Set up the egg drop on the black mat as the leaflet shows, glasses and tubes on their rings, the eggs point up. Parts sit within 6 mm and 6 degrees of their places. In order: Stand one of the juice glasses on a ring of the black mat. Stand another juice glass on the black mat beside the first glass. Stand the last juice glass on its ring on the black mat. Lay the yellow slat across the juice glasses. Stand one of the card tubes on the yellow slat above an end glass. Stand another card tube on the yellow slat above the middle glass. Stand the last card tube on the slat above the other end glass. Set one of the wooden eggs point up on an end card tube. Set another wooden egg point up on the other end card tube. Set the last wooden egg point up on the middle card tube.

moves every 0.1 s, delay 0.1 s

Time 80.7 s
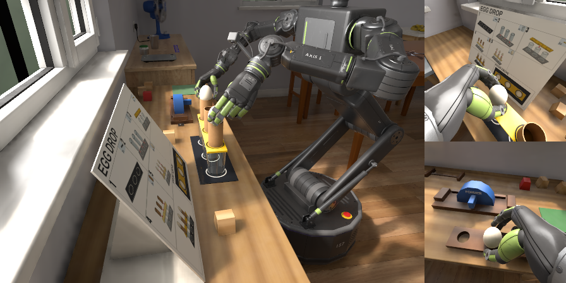C527 R496607575499584446400500502045t515516625i524576626m506576626r490540566l479539559e556547665 L506572430447584515527500596039t516480625i524427626m506426626r490459559l478459553e610544422

Rt500499500i500497500m500499500 L501498500t500510500i500489500m500489500r500500502l500500502
R501499500t500503499i500497499m500497499r500500499 L501495500i500490500r500501504l500501504
R501496500t500505499i500497499r500500497l500500498 L501485500r500501505
R501493499t500506499i500496499m500495499 L504477498r500501505l501501504
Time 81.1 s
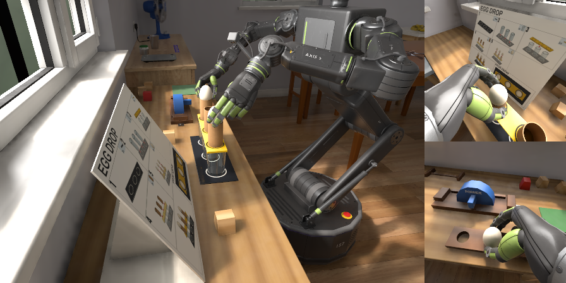C527 R496607575499584446400500502039t515518625i524572626m506573626r490540565l479539559e556547665 L507571430448584515527500596058t515490625i524417626m506416626r490459562l478460556e610543422

R501489498r500500497l501500497 L514481489r500500502
R501485493r500501498l501501498 L526491477r500500502
R502477477501499500500r500501498e488508491 L534501468500501501500l500500501e542494489
R502472460500497500500 L536507462
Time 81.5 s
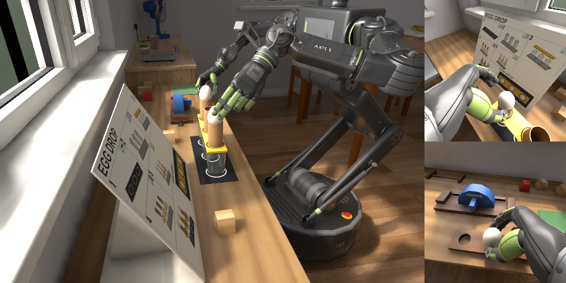C527 R496602572499584446400500502038t515518625i524571625m506572626r490540562l479539556e554548664 L514565423447584515527500596061t515491625i524415626m506415626r490460565l479461559e621540419

R501470453500496500500 L533511459500500501500
R502471452500495500500 L529512457
R502471453500494501500 L523512454500500501500
R502472453500493500500 L519512454
